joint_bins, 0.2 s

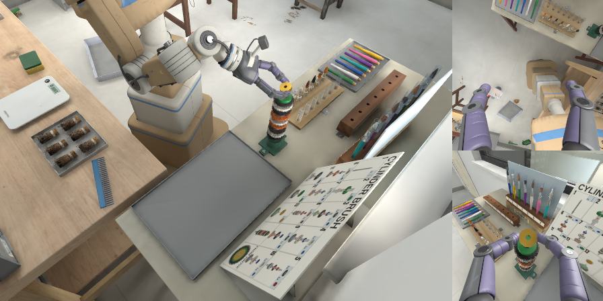R joints 28 7 15 108 -76 -61 144, 559 -247 262, 82 26 -51, 31 -95 0, 25, tips 0 -20 146, 0 21 147. L joints 148 -1 -146 66 -79 73 -138, 421 213 479, 0 0 -100, 0 -100 0, 126, tips 0 75 146, 0 -74 147. Torso joints 575. Base. Camera 622 -822 804, -20 51 -83, 93 37 1

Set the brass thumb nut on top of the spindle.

130 120 123 131 135 103 131 20 128 128 128 128 128 128 128 128 129 128 128 127 128 255 128 128 128 128 128 128 128 128 128 128
